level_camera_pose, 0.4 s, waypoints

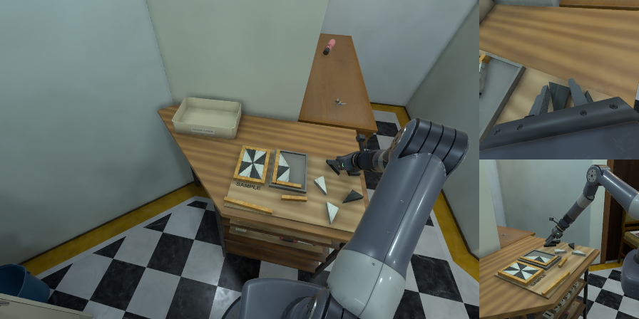R 411 710 611, -28 72 64, 92 0 40, 39. Base. Camera 750, 0 76 65, 100 0 0
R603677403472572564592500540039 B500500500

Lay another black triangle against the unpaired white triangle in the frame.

R600668403473572564592500539028
